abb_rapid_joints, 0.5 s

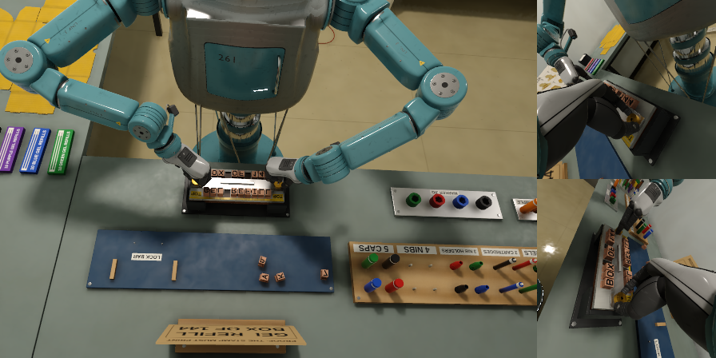R joints 75 53 -89 127 58 -50 18, 392 -110 87, 0 -1 -100, 49 87 -1, 10, tips 15 29 124, 16 62 125, 7 45 64. L joints 96 42 -110 106 118 -48 -64, 390 104 89, 1 1 -100, 36 93 1, 8, tips 16 -30 125, 16 -61 126, 7 -44 63. Torso joints 306. Base. Camera 860 -15 1017, -46 9 -89, 0 100 10
T_ROB_R: MoveAbsJ [75.2,53.2,-88.9,126.8,58.4,-49.6,17.9], vmax, fine, tool0;
T_ROB_R: g_MoveTo 9.7;
T_ROB_R: Set_thumb [15.0,28.7,124.2];
T_ROB_R: Set_index [15.8,61.9,125.4];
T_ROB_R: Set_middle [6.7,45.1,63.6];
T_ROB_L: MoveAbsJ [96.4,41.7,-110.1,106.5,117.5,-48.1,-63.7], vmax, fine, tool0;
T_ROB_L: g_MoveTo 7.9;
T_ROB_L: Set_thumb [16.0,-29.8,124.8];
T_ROB_L: Set_index [16.1,-61.4,125.7];
T_ROB_L: Set_middle [6.8,-44.0,63.1];
Set_torso [306.2];
Set_base [0.0,0.0,0.0];

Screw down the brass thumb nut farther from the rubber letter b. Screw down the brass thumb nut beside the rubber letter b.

T_ROB_R: MoveAbsJ [62.0,39.1,-82.0,135.5,22.8,-96.5,84.1], vmax, fine, tool0;
T_ROB_R: g_MoveTo 0.0;
T_ROB_R: Set_thumb [17.0,40.5,121.1];
T_ROB_R: Set_index [16.7,51.4,122.6];
T_ROB_R: Set_middle [6.7,45.1,62.7];
T_ROB_L: MoveAbsJ [93.1,23.5,-105.5,86.6,122.3,-84.9,-112.5], vmax, fine, tool0;
T_ROB_L: g_MoveTo 0.0;
T_ROB_L: Set_thumb [16.1,-46.1,120.1];
T_ROB_L: Set_index [18.2,-46.2,120.7];
T_ROB_L: Set_middle [6.7,-44.0,63.0];
Set_torso [307.3];
Set_base [-0.1,0.0,0.0];
